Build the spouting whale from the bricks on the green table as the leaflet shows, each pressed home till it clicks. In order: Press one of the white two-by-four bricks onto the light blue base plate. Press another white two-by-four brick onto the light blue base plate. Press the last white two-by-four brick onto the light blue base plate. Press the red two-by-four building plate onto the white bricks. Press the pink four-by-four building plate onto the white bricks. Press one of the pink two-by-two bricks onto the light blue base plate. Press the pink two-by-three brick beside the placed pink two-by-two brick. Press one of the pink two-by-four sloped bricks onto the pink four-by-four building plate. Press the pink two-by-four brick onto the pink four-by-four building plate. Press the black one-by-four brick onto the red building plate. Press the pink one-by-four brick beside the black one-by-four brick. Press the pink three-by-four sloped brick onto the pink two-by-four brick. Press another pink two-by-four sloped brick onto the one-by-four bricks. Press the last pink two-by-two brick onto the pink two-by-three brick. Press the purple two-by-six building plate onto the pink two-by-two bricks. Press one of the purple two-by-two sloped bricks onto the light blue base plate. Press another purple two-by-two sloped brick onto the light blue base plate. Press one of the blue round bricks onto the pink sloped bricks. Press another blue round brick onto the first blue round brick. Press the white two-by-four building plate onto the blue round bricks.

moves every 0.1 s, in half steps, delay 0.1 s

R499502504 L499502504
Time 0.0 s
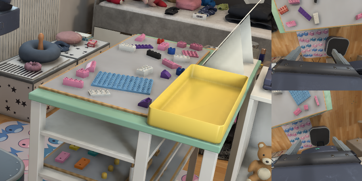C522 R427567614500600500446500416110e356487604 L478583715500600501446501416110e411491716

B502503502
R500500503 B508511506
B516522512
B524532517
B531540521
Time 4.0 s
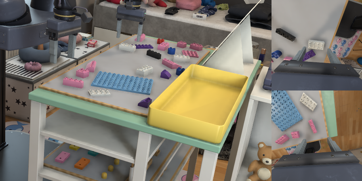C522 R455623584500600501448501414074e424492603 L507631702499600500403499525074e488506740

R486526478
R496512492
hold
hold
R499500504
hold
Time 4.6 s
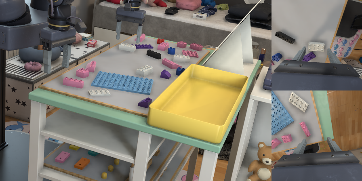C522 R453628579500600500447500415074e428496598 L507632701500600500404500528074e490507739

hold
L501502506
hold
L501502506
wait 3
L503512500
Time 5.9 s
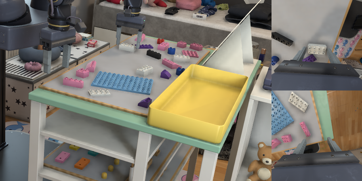C522 R453628579500600500447500415074e428496599 L507638700500600500404500528074e494510736

L500510503500500500460
L500504503500500500460
L500500503500500500460
L500500503500500500490
L500500503500500500490
L500500503500500500490
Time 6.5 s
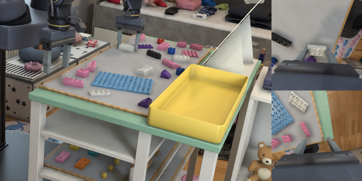C522 R453628579500600500447500415074e428496599 L507640700500600500404500527062e495511734

L500488500500502500500
L500474493499504502500
L498464476499512502500
L495466452500520500500
L492480422500534500500
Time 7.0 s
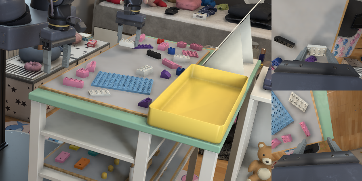C522 R453627579500600500447500415074e428496598 L507634697500600500406500533062e492509736

L490494399500544500500
L487502382500550500500
L486502376498552499500
L484500372497554500500
L486500373497552500500e523544408
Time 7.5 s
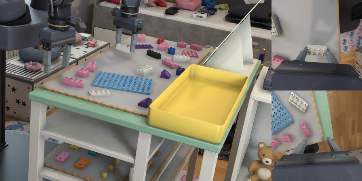C522 R453628579500600500447500415074e428496599 L504632668500600501427500568062e497512722

L486502373497554500500
L486502373498554499500
L486502373498554499500
L486502373500552500500
L486504376500552500500
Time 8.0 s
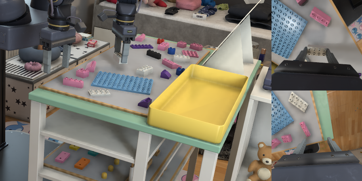C522 R453628579500600500447500415074e428496599 L501632635500600500467500594062e501524702

L485506378498552499500
L488512395498546499500
L489516410498538499500
L494516441498526499500
L497512463497516500500
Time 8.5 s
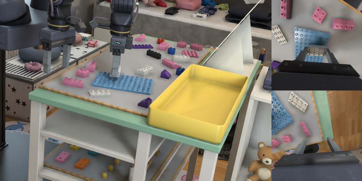C522 R453628579500600500447500415074e428496599 L498635606500600501507499600062e498538681

L499506484497508500500
hold
hold
hold
L502504504
L502508501501500498500
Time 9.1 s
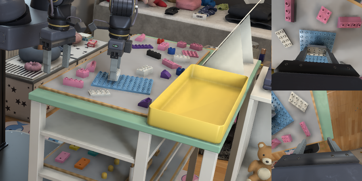C522 R453628579500600500447500415074e428496599 L497636603500600500512500599062e497541677

L502510501
L499510502
L499506502
hold
L496504505
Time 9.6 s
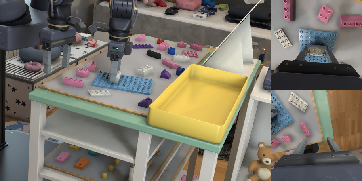C522 R453627579500600500447500415074e428496599 L498637602500600500512500599062e497542676

L497504508
L501504508
L505504506
L502512504
L498522503
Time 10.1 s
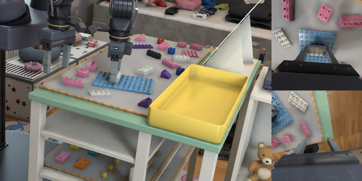C522 R453627579500600500447500415074e428496599 L498637603500600500512500599062e497542676

L496530505
L496534505
L496516505
L498504503
L498502503
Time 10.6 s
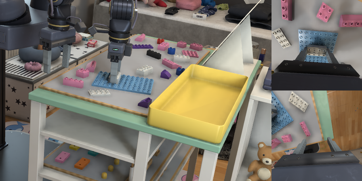C522 R453628579500600500447500415074e428496599 L498638603501600500512500599062e497543675

hold
L496502505
hold
L496502505500500500514
L498502503500500500507
hold
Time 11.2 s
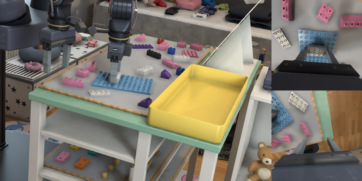C522 R453628579500600500447500415074e428496599 L498638602501600500512500599062e497543676

hold
L499498504
L499486504
L501472506
L504466508499498502500
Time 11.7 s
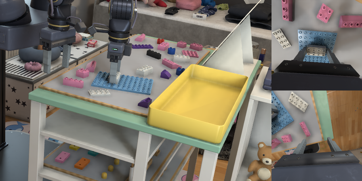C522 R453628579500600500447500415074e428496599 L498637603501600500512500599069e497542676

L508470516499492502504e496500495
L524482535500482500500
L540494554500470500500
L559500575500458500500
L572502592500448500500
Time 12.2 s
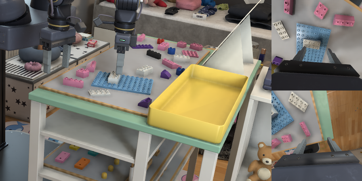C522 R453628579500600500447500415074e428496599 L502631609500600500500500600073e500537683

L579502602500442500500
L581502606500440500500
L583502607500440500500
L582502604500440500500
L581504603500440500500
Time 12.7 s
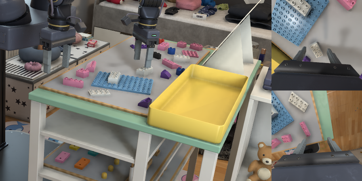C522 R453628579500600500447500415074e428496599 L522631634500600500451500587073e505531702

L581504603500440500500
L581502603500442500500e508502540
L583502607500440500500
L579502605500442500500
L577502601502442501500
